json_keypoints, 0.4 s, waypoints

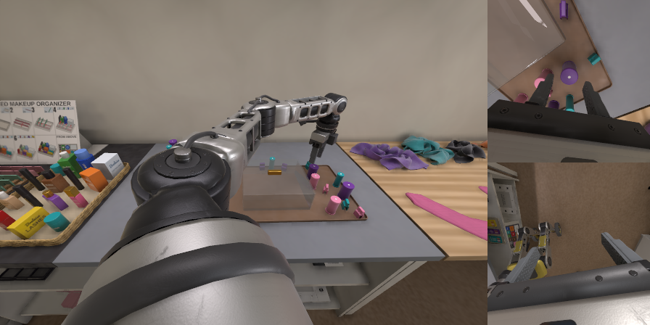R 281 -412 1223, 0 0 -100, 0 -100 0, 110. L 517 504 910, -1 1 -100, 89 45 -1, 53. Base. Head 71 36. Camera 69 83 1272, 26 77 -58, 95 -32 0
{"right": {"points": [281.2, -412.3, 1343.4, 281.2, -347.3, 1223.4, 281.3, -477.3, 1223.4]}, "left": {"points": [518.7, 503.0, 1030.2, 549.3, 520.6, 909.9, 484.7, 487.7, 910.5]}, "base": [0.0, 0.0, 0.000], "head": [1.243, 0.621]}

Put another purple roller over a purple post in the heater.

{"right": {"points": [280.8, -412.3, 1343.3, 280.8, -347.3, 1223.4, 280.9, -477.3, 1223.3]}, "left": {"points": [520.3, 502.5, 976.3, 552.0, 518.6, 856.3, 488.2, 486.2, 856.4]}, "base": [0.1, 0.0, 0.000]}
